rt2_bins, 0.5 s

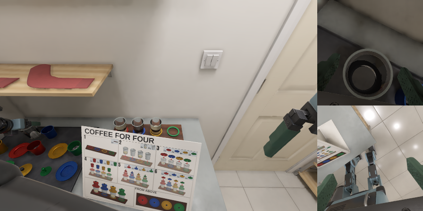R 300 -197 414, 0 0 -100, -14 -99 0, 110. L 401 833 84, 58 33 -74, 50 -87 0, 92. Base. Head 15 40. Camera 135 22 621, 74 20 -64, 26 -97 0

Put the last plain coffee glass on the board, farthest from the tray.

0 128 128 128 128 128 128 0 128 128 127 128 128 128 135 128 128 128 128 128
